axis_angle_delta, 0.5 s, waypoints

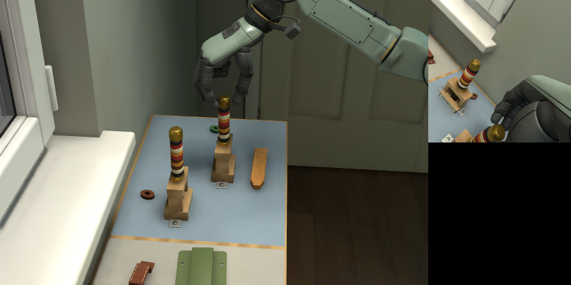R 509 118 187, 0 0 -100, 83 56 0, 28, tips 19 32 149, 31 80 150, 8 79 150, -13 49 79. Camera 33 1152 813, 37 -76 -54, -90 -43 0

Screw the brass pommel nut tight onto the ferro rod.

position: 0.1 0.0 -0.1; rotation: 0.00 0.01 1.00 42.0; gripper: 2.3; thumb: 0.0 0.4 0.0; index: 0.0 -0.4 0.0; middle: 0.0 -0.4 0.0; ring: 0.0 0.0 0.0
